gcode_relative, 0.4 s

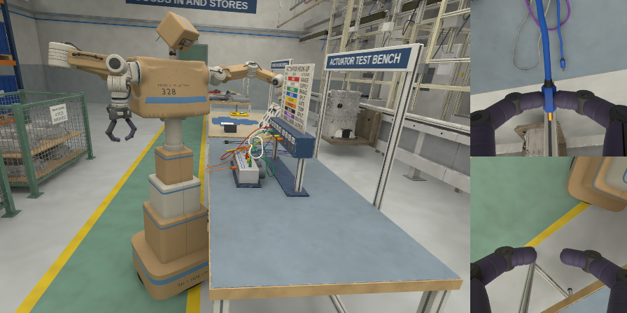R 299 -361 240, -1 0 -100, -29 96 0, 22, tips 0 -20 130, 0 19 131. L 235 759 215, 23 25 -94, -75 67 0, 7, tips 0 13 130, 0 -11 131. Base. Camera 1420 -633 550, -75 59 -32, 60 80 5

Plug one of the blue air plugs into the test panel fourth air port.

T1 G91 G1 X-0.6 Y0.5 Z0.4 A0.0 B0.0 C0.0 S22.2
T2 G91 G1 X-0.6 Y0.5 Z-0.2 A0.0 B0.0 C0.0 S0.0
M100 (base) 89.0 -54.2 8.8
